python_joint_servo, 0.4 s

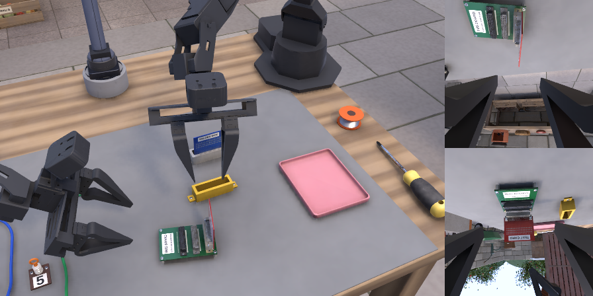R joints 37 37 81 67 39 -91, 479 -9 81, 12 81 -57, -99 15 0, 66. L joints 48 21 85 -28 50 53, 478 120 141, 56 -8 -82, 14 99 0, 39. Camera 887 15 583, -70 22 -68, 29 96 0
right.servo_j([0.642, 0.638, 1.407, 1.177, 0.679, -1.597])
right.gripper.move(0.066)
left.servo_j([0.832, 0.359, 1.481, -0.492, 0.871, 0.925])
left.gripper.move(0.039)

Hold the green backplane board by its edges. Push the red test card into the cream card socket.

right.servo_j([0.642, 0.636, 1.410, 1.177, 0.680, -1.597])
left.servo_j([0.834, 0.350, 1.469, -0.481, 0.892, 0.915])
